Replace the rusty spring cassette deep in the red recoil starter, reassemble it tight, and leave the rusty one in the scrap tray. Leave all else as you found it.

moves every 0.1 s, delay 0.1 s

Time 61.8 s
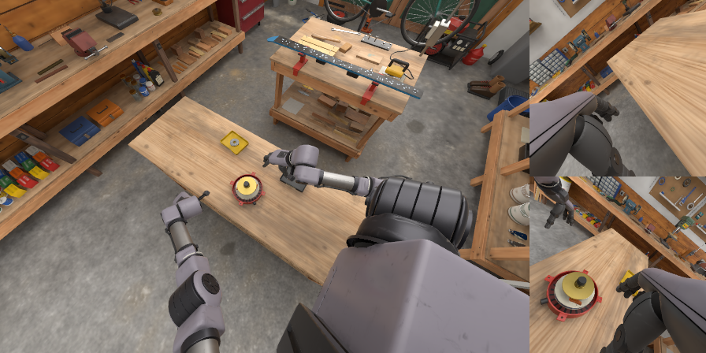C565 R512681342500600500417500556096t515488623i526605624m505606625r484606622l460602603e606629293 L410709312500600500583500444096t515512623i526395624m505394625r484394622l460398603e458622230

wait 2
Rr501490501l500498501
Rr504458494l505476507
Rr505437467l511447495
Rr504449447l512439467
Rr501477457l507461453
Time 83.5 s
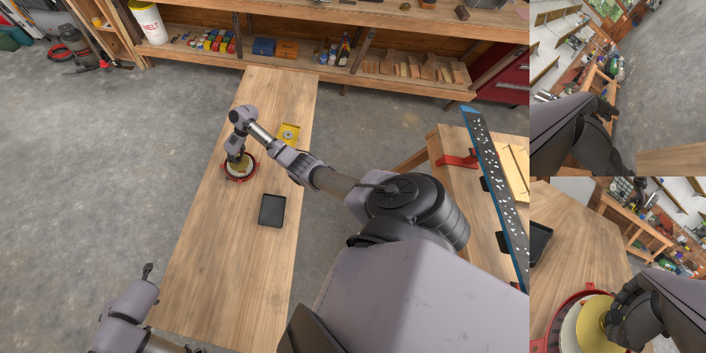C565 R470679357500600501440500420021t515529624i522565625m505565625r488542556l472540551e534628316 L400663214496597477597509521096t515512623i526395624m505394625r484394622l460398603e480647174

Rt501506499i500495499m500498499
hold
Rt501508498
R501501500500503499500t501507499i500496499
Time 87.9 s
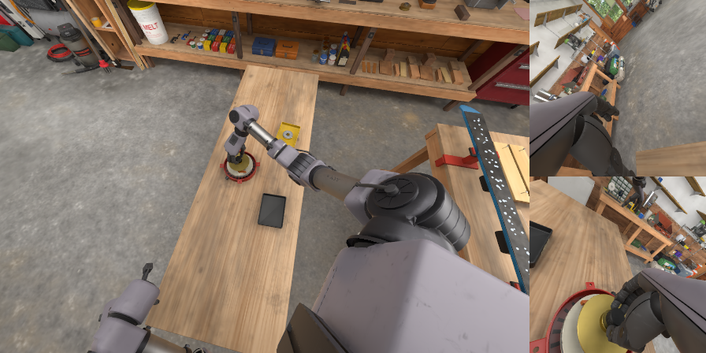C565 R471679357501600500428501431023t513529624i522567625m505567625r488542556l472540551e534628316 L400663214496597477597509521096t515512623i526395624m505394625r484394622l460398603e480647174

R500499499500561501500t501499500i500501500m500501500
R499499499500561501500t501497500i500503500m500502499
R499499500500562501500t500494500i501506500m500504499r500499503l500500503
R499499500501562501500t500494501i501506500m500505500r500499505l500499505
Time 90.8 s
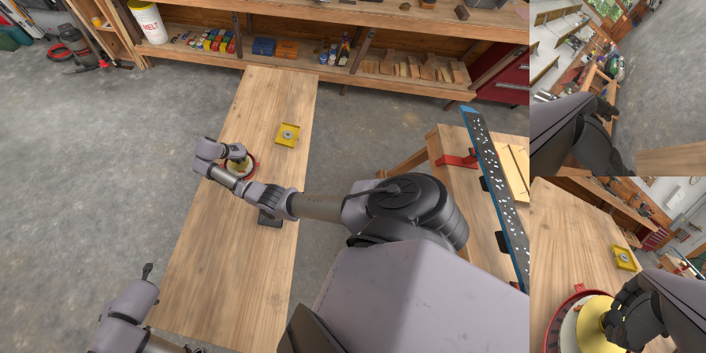C565 R470679357500600500580500560021t515528624i522565625m505563625r488541558l473538553e509630289 L400663214496597477597509521096t515512623i526395624m505394625r484394622l460398603e480647174

R501500500500449500500r500501499l500501498
R501500500500442500500t501512497i499493498m500492497
R501501501500440500500t501514496i499492498r500502499
R501501501500440501500t500516496m500491497l500501499
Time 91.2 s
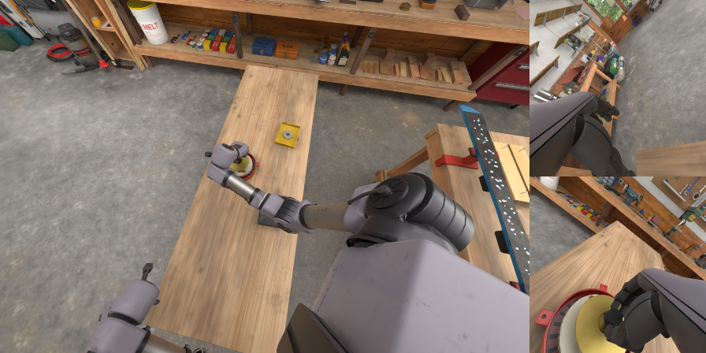C565 R470679358501600499518501598021t516528624i522565625m505563625r488542556l472539551e523640280 L400663214496597477597509521096t515512623i526395624m505394625r484394622l460398603e480647174

R501500501500440501500
R501500500500440501500
R501500501500440501500
R501501501500439501500
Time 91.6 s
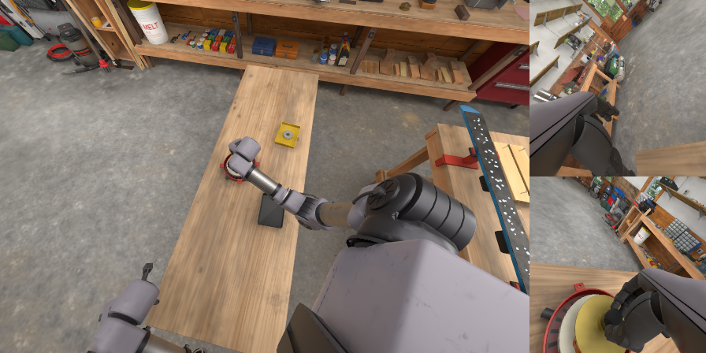C565 R470679358501600500436501577020t516528624i522565625m505562625r488543556l472540550e541645283 L400663214496597477597509521096t515512623i526395624m505394625r484394622l460398603e480647174

R500500501499439501500
R500500501498440500500
R501500501498440500500
R501500501498440500500
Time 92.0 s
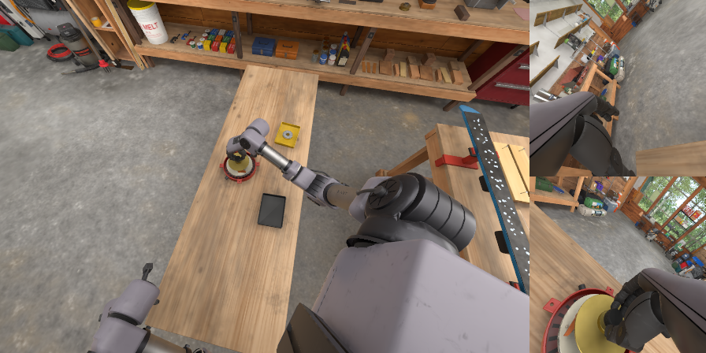C565 R470679358501600501400501497020t516529624i522565625m505562625r488543556l472540550e551640302 L400663214496597477597509521096t515512623i526395624m505394625r484394622l460398603e480647174

R501500501498439500500
R501500501498446500500t500508498i500496499m500495498
R501499501499454500500t500499500i500499500m500499500
R501499500499477500500i500500499m500501500
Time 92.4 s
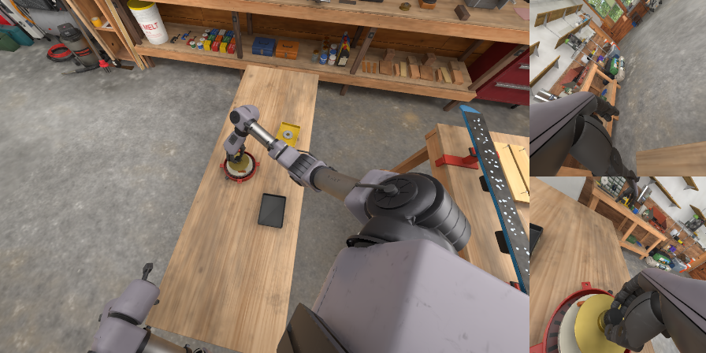C565 R470679358500600501434500425020t516529624i522566625m505563625r488543556l472540550e535628315 L400663214496597477597509521096t515512623i526395624m505394625r484394622l460398603e480647174

R501500500499507499500t499498500i500499500
R502501500499534499500i500501500m500501500
R501500499499551499500t500499500
R501500499499558500500t500495500i500504500m500505499
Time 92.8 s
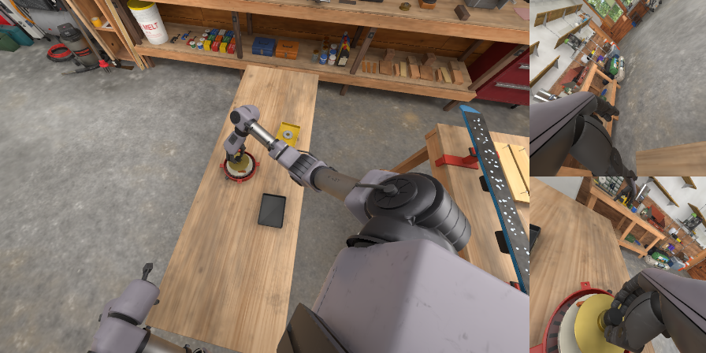C565 R470679358500600501421501439024t515527624i522568625m505565626r488543556l472540550e536628315 L400663214496597477597509521096t515512623i526395624m505394625r484394622l460398603e480647174

R500500499500560501500t500494500i501507500m500509499r500498505l500499504
R500500498500561501500i501505500m500508499r500499505l500499505
R499500498500561501500i500502500m500504500r500499505l500499505
R499500499500562500500i500499500r500499505l500499504
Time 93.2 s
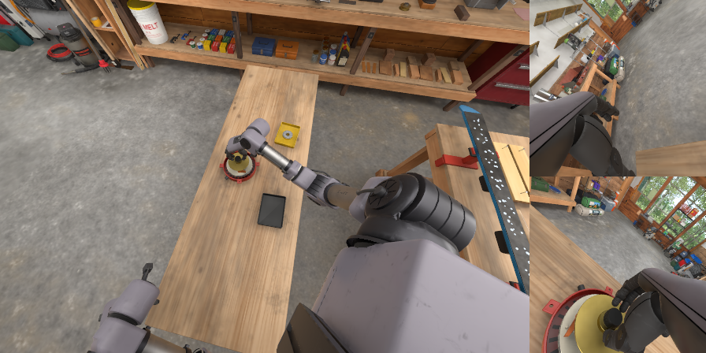C565 R470679358501600500402501521037t515521624i523574625m505573625r488542560l473539554e551640302 L400663214496597477597509521096t515512623i526395624m505394625r484394622l460398603e480647174

R499500499500562500500m500499500r500499505l500499504
R499500499501561500500i500499500r500499504l500499503
R499500500501562499500
R499500500501561499500t500502500i500498500m500498500
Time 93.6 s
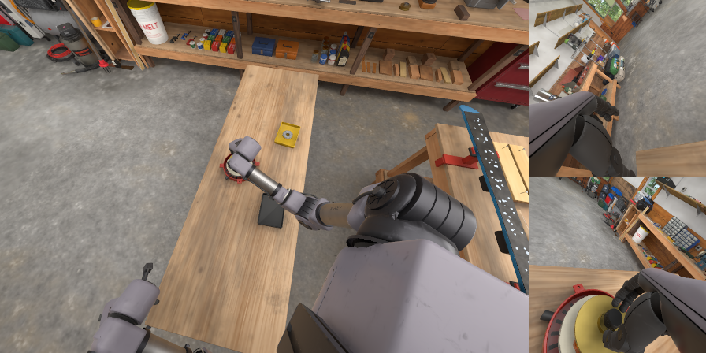C565 R470678358499600499455501589037t515521624i523573625m505573625r489540565l473538559e542645283 L400663214496597477597509521096t515512623i526395624m505394625r484394622l460398603e480647174

R498500500501561499500t500504500m500499500
R499500500500561499500t499500500i500499500
R499499500500561499500t500503500i500496500m500497500
R499499500501556498500t500504500i500495500m500496500
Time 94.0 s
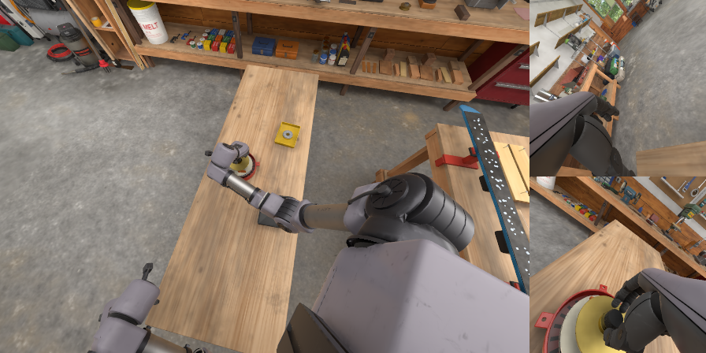C565 R470679358499600499541502591033t515523624i523571625m505571625r489540566l473538559e523640280 L400663214496597477597509521096t515512623i526395624m505394625r484394622l460398603e480647174

R499499500500547498500t500504500
Rt500504500i500495500m500496500
R501499500500493499500t500503500i500496500m500496500
R502501498500466499500t500501500m500496500
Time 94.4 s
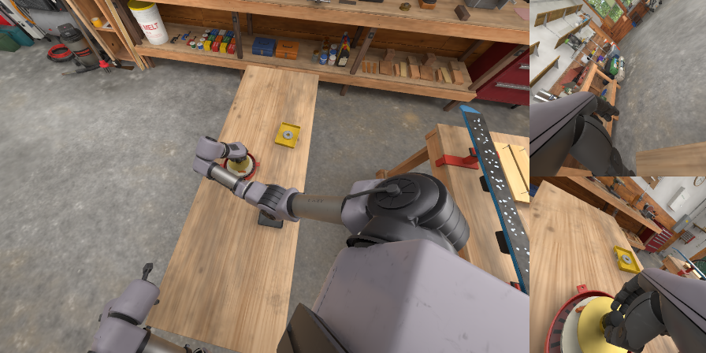C565 R469678358499600500580501560024t515527624i522565625m505567625r489540566l473538559e510630288 L400663214496597477597509521096t515512623i526395624m505394625r484394622l460398603e480647174

R501502498500450500500t500503500m500499500
R501502499500441500500t500510498i500495499m500498499r500500498l500500499
R501502499500440500500t500516495i499492497m500495497r500500497l500500497
R502501499500440500500t500517494i499492497m500494497
